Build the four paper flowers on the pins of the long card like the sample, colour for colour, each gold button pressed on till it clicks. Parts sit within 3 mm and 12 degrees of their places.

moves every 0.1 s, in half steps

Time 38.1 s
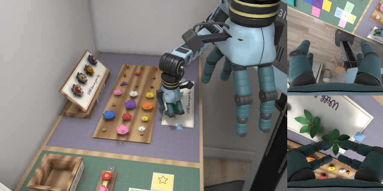C538 R520673441500600501536501407023t519482609i519521610m481514607r481487607e567616501 L534568335500600500479500598112t519566631i519434631m481434631r481566631e586534282

R509506485
R505508496
R502510499
R503512501
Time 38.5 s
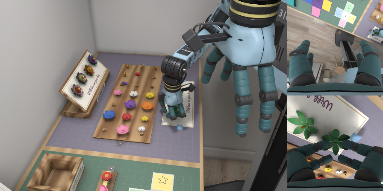C538 R521675439500600501536501407023t519482609i519521610m481514607r481487607e567616500 L534568335500600500479500598112t519566631i519434631m481434631r481566631e586534282

R503514501
R503516501
R503518501
R500520500
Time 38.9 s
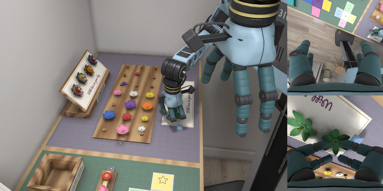C538 R521677440500600500536501407023t519482609i519521610m481514607r481487607e567616500 L534568335500600500479500598112t519566631i519434631m481434631r481566631e586534282

R500518500
Rt500501500i500497498m500503502r500497502
Rt500494502i500503501m500510505r500490505
R503498501t500490503i500508503m500515506r500485506
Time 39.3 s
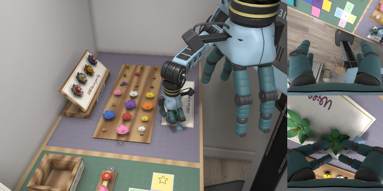C538 R521680439500600500536500407025t519480610i519522610m481516608r481484608e568617500 L534568335500600500479500598112t519566631i519434631m481434631r481566631e586534282

R503494501t500490503i500508503m500513505r500487505
R503490501
R503486501
R503472501
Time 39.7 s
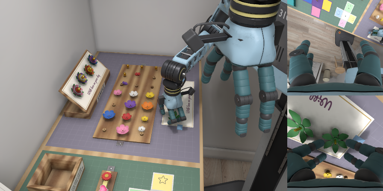C538 R521678439499600500536500407042t519471613i519529613m481529613r481472613e568617500 L534568335500600500479500598112t519566631i519434631m481434631r481566631e586534282

R498458501t500502498i500498498m500498498r500502498e484490509
R481456501500504500500t500502499i500497499m500497499r500503499e474492505
R460464502500506500500t500502498i500498498m500498498r500502498e462496497
R425476502500512500500t500502499i500497499m500497499r500502499e439496489
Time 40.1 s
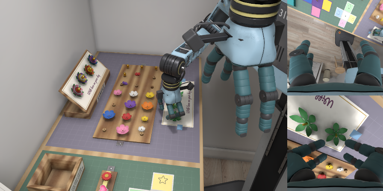C538 R520673440499600500535501406038t519473612i519527612m481527612r481473612e564615501 L534568335500600500479500598112t519566631i519434631m481434631r481566631e586534282

R397484502500516500500t500500499i500501500m500501500r500499500e426500475
R377490502500518500500t500502499i500497499m500497499r500503499
R369494503500520500500t500499500i500501500m500501500r500500499
R369496503500520500500t500499500
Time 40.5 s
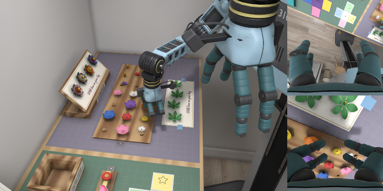C538 R503670440500600501527501404035t519474611i519526611m481526611r481474611e552616495 L534568335500600500479500598112t519566631i519434631m481434631r481566631e586534283

R369498503500520500500t500499500i500501500m500501500
R367498504499518503500r500499500
R367498504499520503500
R367500504499520503500
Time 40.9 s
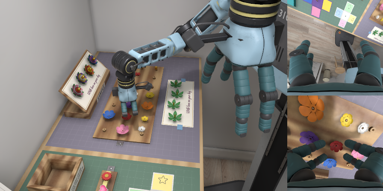C538 R478670440501600500515500401036t519474611i519526611m481526611r481474611e540615486 L534568335500600500479500598112t519566631i519434631m481434631r481566631e586534282

R372500504501520502500
R392502502502516504500
R418504502502512504500
R453504502
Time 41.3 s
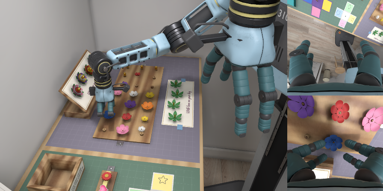C538 R459671441501600500505500400036t519474611i519526611m481526611r481474611e527610475 L533568334500600500479500598112t519566631i519434631m481434631r481566631e586534282

R477502503
hold
hold
hold
hold
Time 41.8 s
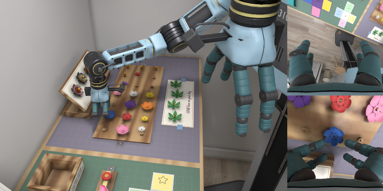C538 R456671441500600500504500400036t519474611i519526611m481526611r481474611e526609473 L534568335500600500479500598112t519566631i519434631m481434631r481566631e586534282

hold
hold
R502498504
hold
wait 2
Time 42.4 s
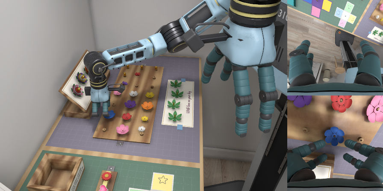C538 R456671441500600500504500400036t519474611i519526611m481526611r481474611e526609473 L534568335500600500479500598112t519566631i519434631m481434631r481566631e586534282

R503500503
R506504504
R506510504
R505518502
R503522501
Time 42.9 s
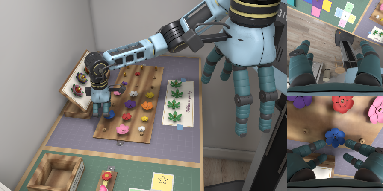C538 R457673442500600500504500400036t519474611i519526611m481526611r481474611e526609473 L534568335500600500479500598112t519566631i519434631m481434631r481566631e586534282

R503522501
R501518502
R501512502t500504498i500496498m500497498r500504498
R503506501t500501500i500499500m500499500r500501500
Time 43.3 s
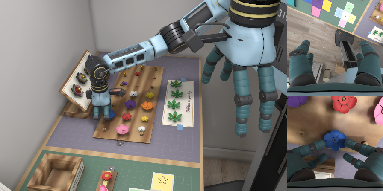C538 R457676442500600500504500400035t519474610i519526611m481526611r481474610e526609472 L534568335500600500479500598112t519566631i519434631m481434631r481566631e586534282

R503504501t500503499i500496498m500496498r500504498
Rt500504499m500492499r500503499
Rt500504499
R503496501i500495500r500505500e495494504
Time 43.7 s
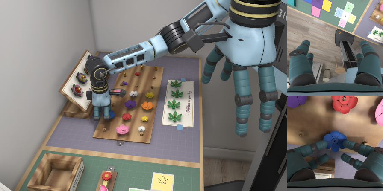C538 R457677442500600500504500400029t519478609i519523609m481519610r481478609e526609472 L534568335500600500479500598112t519566631i519434631m481434631r481566631e586534282

R503488501t500501499i500499499m500499499r500501499e493492509
R501476502t500502499i500496498m500498498r500503499
R503466503t500503498i500495497m500497498r500503498
R518466512t500504498i500494497m500497498
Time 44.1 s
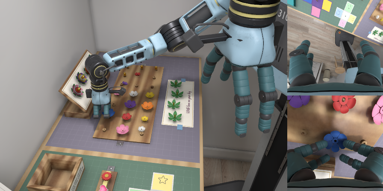C538 R457674442500600500504501400029t519478609i519523610m481517608r481481608e526608474 L534568335500600500479500598112t519566631i519434631m481434631r481566631e586534282

R537474526499502498500
R562482548499504498500
R585488566499508498500
R601494579500508500500
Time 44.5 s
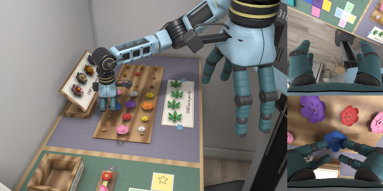C538 R463670446500600500502500400029t519478609i519523610m481515607r481483607e532610484 L534568334500600500479500598112t519566631i519434631m481434631r481566631e586534282

R609496584500508500500
R612498585499508498500
R611500583499508498500
R609500584499508498500
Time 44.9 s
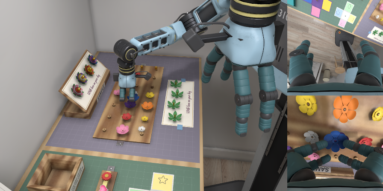C538 R482670461499600500497500400029t519478609i519523610m481515607r481483607e547609502 L534568335500600500479500598112t519566631i519434631m481434631r481566631e586534282

R609500584499510498500
R610500586499510498500e589430586
R612500585499510498500e590424575
R611500583501508497500e593418565
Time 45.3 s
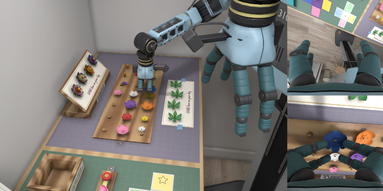C538 R500670475499600499492499400029t519478609i519523610m481515607r481483607e563598517 L534568335500600500479500598112t519566631i519434631m481434631r481566631e586534282

R610500581501508497500e595420551
R610502580502508499500e605434532
R605504579502508499500e624466506
R591508572e622492485
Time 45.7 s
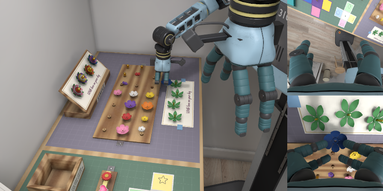C538 R517670488500600499487499401029t519478609i519523610m481515607r481483607e580588523 L534568335500600500479500598112t519566631i519434631m481434631r481566631e586534282

R571512559502506499500e602510474
R544510538e564512477
Re531510487
R509502507
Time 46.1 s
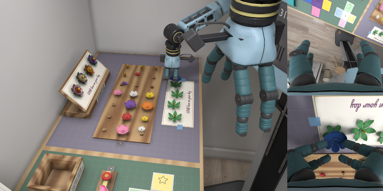C538 R526672495500600499485499401029t519478609i519523610m481515607r481483607e593589519 L534568335500600500479500598112t519566631i519434631m481434631r481566631e586534283

R503502503502500499500
R503500501
hold
R502502499
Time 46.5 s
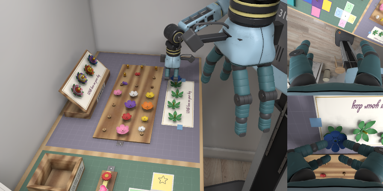C538 R526672496500600500485500401029t519478609i519523610m481515607r481483607e594589519 L534568335500600500479500598112t519566631i519434631m481434631r481566631e585534283

R502510499502498499500e501514493
R502514499e506520489
R504514498e509522485
R501512497e508518488
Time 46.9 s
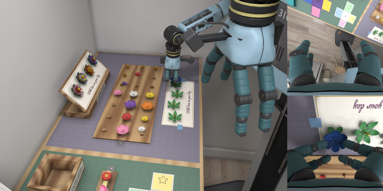C538 R526674496500600501486501401029t519478609i519523610m481515607r481483607e594592518 L534568335500600500479500598112t519566631i519434631m481434631r481566631e585534283

R502512499
R502512499
R502514499
R502514499
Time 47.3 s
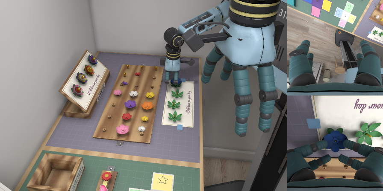C538 R527676495501600501486501401029t519478609i519523610m481515607r481483607e594593517 L534568335500600500479500598112t519566631i519434631m481434631r481566631e586534283

R502514499
R502510499t500502499i500497498
Rt500499500i500499500
R503498501t500498500i500502500m500502500r500498500
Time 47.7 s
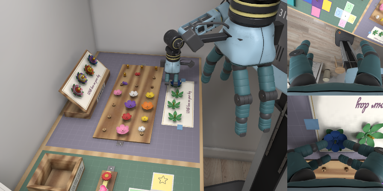C538 R526678495500600501486501401029t519478609i519523610m481515607r481483607e594594516 L534568335500600500479500598112t519566631i519434631m481434631r481566631e586534283

R503494501t500496501i500503501m500505500r500495500
R503490501t500493505i500509506m500512505r500491505
R502490499t500493505i500507505m500514507r500489507
R502484499t500495504i500505504m500511507r500491507
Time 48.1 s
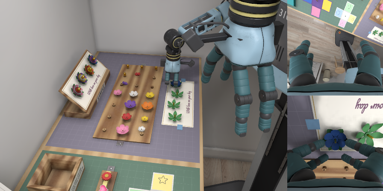C538 R527677495500600501486501401039t519473612i519528613m481522609r481477609e594594517 L534568335500600500479500598112t519566631i519434631m481434631r481566631e586534283

R500474500m500507504r500494504
R494468492t500501499i500498499m500498498r500502498
R484468478t500504498i500494498m500493496r500506496
R466474456t500501500i500499500m500499500r500500499
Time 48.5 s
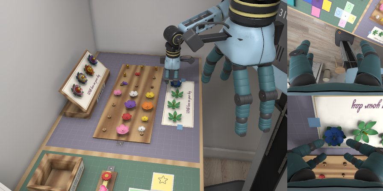C538 R526673494500600501486501401042t519471613i519529614m481527612r481473612e594593517 L534568335500600500479500598112t519566631i519434631m481434631r481566631e585534283

R446482429500498500500t500503498i500496498m500497499r500503499
R432488411i500499497m500501499r500499499
R424494402498496501500t500501499i500499499m500498498r500502498
R420496399t500502499i500496498m500496497r500505497
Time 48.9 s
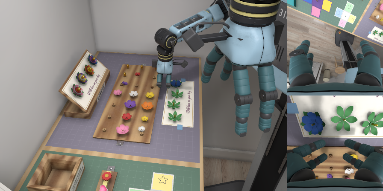C538 R516670482501600501487501401037t519473612i519526612m481525611r481474611e581599517 L534568335500600500479500598112t519566631i519434631m481434631r481566631e586534283

R420498397498496501500t500500499i500500499m500500499r500501500
R420498397t500503498i500497498m500498499r500503499
R419500395t500499499i500502499m500503501r500497501
R427500405498498501500t500499500i500502500
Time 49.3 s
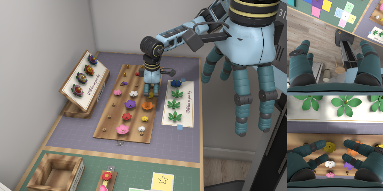C538 R504671467501600501488501401033t519475610i519525611m481524610r481477610e565609508 L534568335500600500479500598112t519566631i519434631m481434631r481566631e586534282

R440502421499496503500
R462502447
R481502471
hold
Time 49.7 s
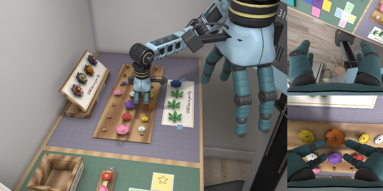C538 R494671455500600501489501401037t519474611i519526611m481526611r481474611e556615499 L534568334500600500479500598112t519566631i519434631m481434631r481566631e586534282

hold
hold
hold
R501508502
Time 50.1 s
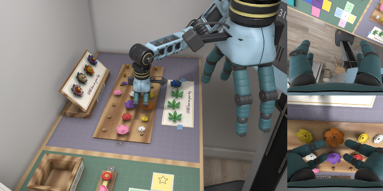C538 R494671454500600501490501401037t519474611i519526611m481526611r481474611e556615499 L534568335500600500479500598112t519566631i519434631m481434631r481566631e586534282

R500518504497500499500
R502526504
R502526504
R503518501
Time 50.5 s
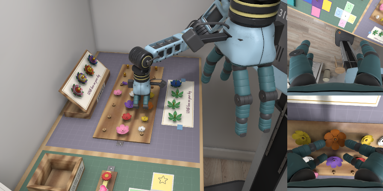C538 R494675455501600499490500401037t519474611i519526611m481526611r481474611e557615499 L534568335500600500479500598112t519566631i519434631m481434631r481566631e586534282

R502512499t500504498i500496498m500496498r500504498
R502508499t500501499i500498499m500499499r500501499
Rt500503499i500496498m500496498r500504498
R501502502t500504499i500496499m500496499r500504499
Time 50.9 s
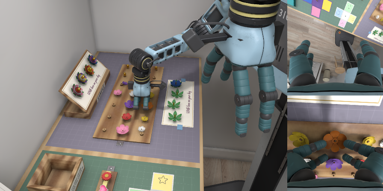C538 R494677455500600499490499401031t519476609i519524609m481523609r481477609e557615498 L534568335500600500479500598112t519566631i519434631m481434631r481566631e586534282

Ri500496500m500495500r500505500
R501496502t500505500i500499500m500495500r500505500
R503488501t500501500i500498499m500499500r500501500
R502476499t500502498i500495497m500498498r500502498
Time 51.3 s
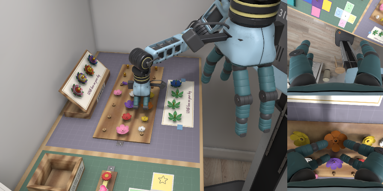C538 R494676455500600499490500401029t519478610i519524610m481519609r481481609e557615498 L534568335500600500479500598112t519566631i519434631m481434631r481566631e586534282

R505466502
R515466511t500504498i500493497m500497498r500503498
R534474523
R558482540500502500500
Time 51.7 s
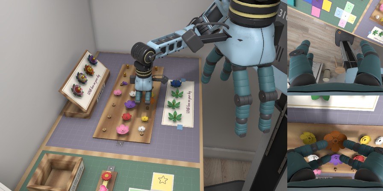C538 R497671457500600499489499401029t519478609i519523610m481517607r481483607e558614501 L534568335500600500479500598112t519566631i519434631m481434631r481566631e586534282

R580490555500504500500
R595494566
R599496571502504499500
R601500570502504499500e591434557
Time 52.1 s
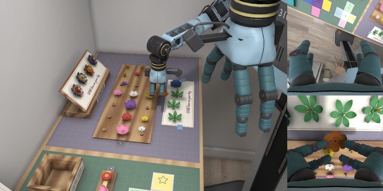C538 R512670467500600499487499401029t519478609i519523610m481516607r481484607e571606512 L534568335500600500479500598112t519566631i519434631m481434631r481566631e586534282

R598504567502504499500
R583510558
R567512545501504497500
R542510528
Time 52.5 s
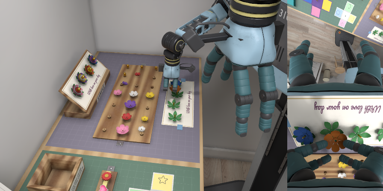C538 R525671476500600499485499401029t519478609i519523610m481516607r481484607e584596518 L534568335500600500479500598112t519566631i519434631m481434631r481566631e586534283

hold
hold
hold
hold
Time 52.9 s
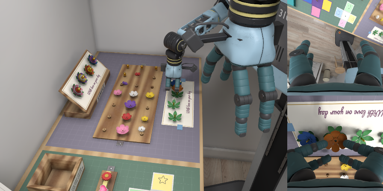C538 R526672477501600500485500401029t519478609i519523610m481516607r481484607e587595518 L534568335500600500479500598112t519566631i519434631m481434631r481566631e585534283

hold
R503508501501498502500
R503514501
R502516499501496502500
R502512499
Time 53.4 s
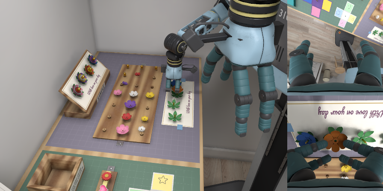C538 R526674478500600500486500401029t519478609i519523610m481516607r481484607e587595518 L534568335500600500479500598112t519566631i519434631m481434631r481566631e585534283

R502512499
R502512499
R502514499
R503514501
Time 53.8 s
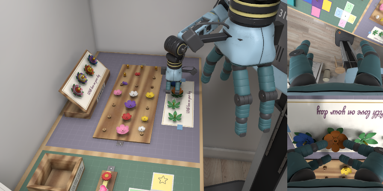C538 R526676477500600500486500401029t519478609i519523610m481516607r481484607e586596517 L534568335500600500479500598112t519566631i519434631m481434631r481566631e585534283

R503514501
R502512499t500503499i500494497
R502508499t500501500i500498499
R500502500t500499500i500501500m500501500r500499500
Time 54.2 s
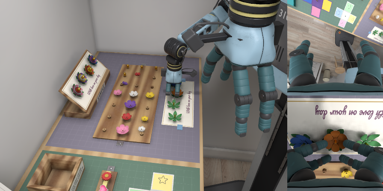C538 R526678477500600500486500401029t519478609i519523610m481516607r481484607e586597517 L534568335500600500479500598112t519566631i519434631m481434631r481566631e585534283

R502496499t500497500i500503501m500503500r500497500
R502492499t500496501i500504502m500506500r500494500
R503490501t500491505i500509506m500513507r500487507
R503488501t500493505i500506504
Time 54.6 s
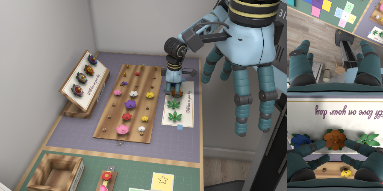C538 R526677477500600500486500401038t519473611i519527612m481522608r481478608e586597517 L534568335500600500479500598112t519566631i519434631m481434631r481566631e585534283

R503478501i500504503m500509507
R499470498t500503497i500496497m500500499r500500499
R484468494500502500500t500503499i500496499m500495498r500504498
R463472485t500503497i500496497m500497497r500502498e464508502
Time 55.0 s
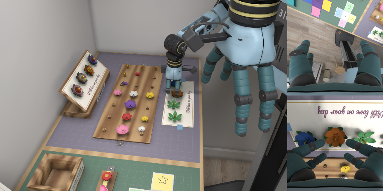C538 R526673477500600500486500401040t519472612i519528613m481527612r481473612e586596518 L534568335500600500479500598112t519566631i519434631m481434631r481566631e585534283

R432478472500504500500t500502499i500497498m500498499r500502499
R406486462500506500500t500501498i500499498m500501499r500500499
R385492455500506500500t500501499i500498499m500498498r500503498
R380494453498506501500t500500499i500501500m500501500r500499500
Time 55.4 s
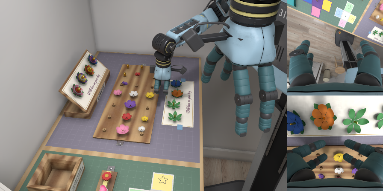C538 R512671472500600501483501401036t519474611i519526611m481526611r481474611e574602515 L534568335500600500479500598112t519566631i519434631m481434631r481566631e586534283

R379496449498506501500i500501500
R379496451499506503500
R377496450499506503500t500499500
R381494450499506503500t500499501
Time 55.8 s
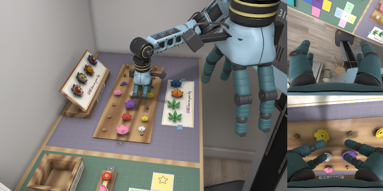C538 R492671464501600500480500402036t519474610i519526611m481526611r481473611e557611504 L534568335500600500479500598112t519566631i519434631m481434631r481566631e586534282

R398494459
R423494467
R455496482
R479496492
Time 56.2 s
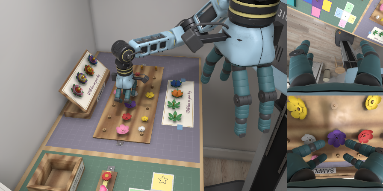C538 R478670458501600500478500402037t519473611i519527611m481526611r481473611e545613494 L533568334500600500479500598112t519566631i519434631m481434631r481566631e586534282

hold
R500500500501502502500
hold
hold
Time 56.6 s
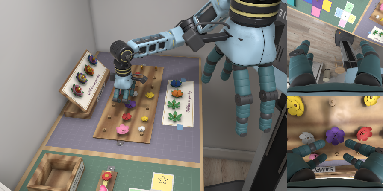C538 R477670458500600500477500403037t519473611i519527611m481526611r481473611e545613494 L534568335500600500479500598112t519566631i519434631m481434631r481566631e586534282

R503498501500500500500
R503506501
R503520503500502500500
R504532500
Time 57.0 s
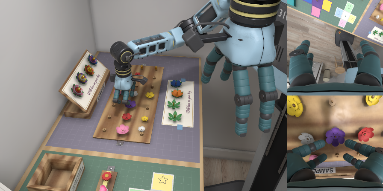C538 R477672458500600500477500403037t519473611i519527611m481526611r481473611e545614494 L534568335500600500479500598112t519566631i519434631m481434631r481566631e586534282

R503532501
R503524501
R503516501
R503510501t500510498i500491498m500491498r500509498
